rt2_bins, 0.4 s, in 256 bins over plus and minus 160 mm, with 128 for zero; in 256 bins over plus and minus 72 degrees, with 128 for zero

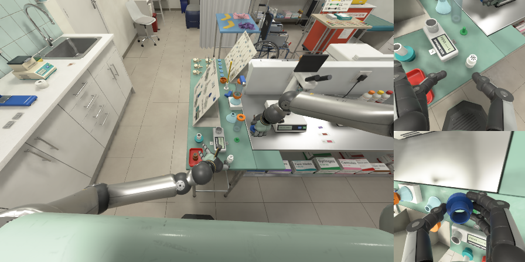R 631 -311 122, 39 -4 -92, -92 -13 -38, 45, tips 0 -31 145, 23 22 146, 0 31 147, -23 21 145. L 442 -99 102, 59 -39 -71, -55 -84 0, 49, tips 0 34 145, 23 -103 129, 0 -33 146, -23 -103 129. Base. Camera 129 1 760, 59 2 -81, 4 -100 0

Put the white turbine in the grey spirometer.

0 128 128 128 128 128 128 194 128 128 128 128 128 128 128 128 128 128 128 128 124 103 126 128 129 124 154 128 128 128 128 128 128 128 128 128 128 128 128 128 128 128
